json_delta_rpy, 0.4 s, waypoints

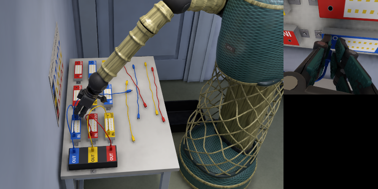R 929 -235 69, 31 -31 -90, 70 71 0, 11. Camera 1385 810 1219, -46 -58 -68, -81 59 4

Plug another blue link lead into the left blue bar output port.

{"arm": {"position": {"x": 1.1, "y": -0.6, "z": -10.3}, "rotation": {"roll": -0.2, "pitch": -0.5, "yaw": 0.0}, "grip": 0.00}}
